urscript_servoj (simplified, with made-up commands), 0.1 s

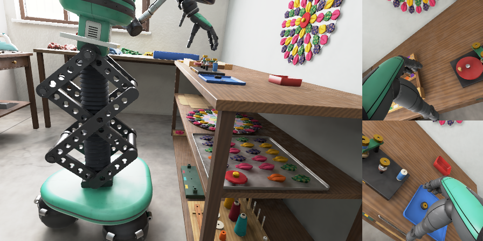R joints 85 31 -82 125 44 -97 87, 428 -9 934, 0 0 -100, 100 0 0, 96, tips 15 -12 123, 21 106 124, 4 106 125, -13 107 122, -28 104 102. L joints 30 59 13 117 61 -99 16, 465 388 1054, 0 0 -100, -100 0 0, 96, tips 15 12 123, 21 -106 124, 4 -106 125, -13 -107 122, -28 -104 102. Torso joints 231. Base. Camera 118 -999 916, 23 92 -31, 97 -22 9
right: servoj([1.4845, 0.5457, -1.4371, 2.1765, 0.7697, -1.6908, 1.5271])
right: rq_move(0)
right: set_thumb([0.015, -0.012, 0.123])
right: set_index([0.021, 0.106, 0.124])
right: set_middle([0.004, 0.106, 0.125])
right: set_ring([-0.013, 0.107, 0.122])
right: set_little([-0.028, 0.104, 0.102])
left: servoj([0.5194, 1.0213, 0.2262, 2.0355, 1.0600, -1.7329, 0.2848])
left: rq_move(0)
left: set_thumb([0.015, 0.012, 0.123])
left: set_index([0.021, -0.106, 0.124])
left: set_middle([0.004, -0.106, 0.125])
left: set_ring([-0.013, -0.107, 0.122])
left: set_little([-0.028, -0.104, 0.102])
set_torso([0.231])
set_base([0.000, 0.000, 0.0000])

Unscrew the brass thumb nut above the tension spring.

right: servoj([1.4853, 0.5340, -1.4390, 2.1617, 0.7707, -1.6910, 1.5237])
left: servoj([0.5173, 1.0198, 0.2257, 2.0211, 1.0593, -1.7258, 0.2743])
set_base([0.019, 0.026, -0.0175])
